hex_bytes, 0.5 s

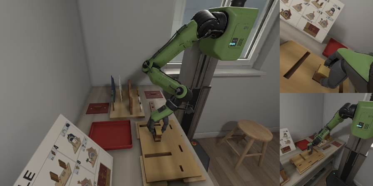R 104 469 443, 1 100 -8, -99 -1 -13, 27, tips 15 25 124, 24 67 125, 6 67 125, -10 41 60. Base. Camera 536, 2 50 87, 100 -4 0

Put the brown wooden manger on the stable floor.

7E98178858288817E6DF2800800800800800800800800800800800800800800800
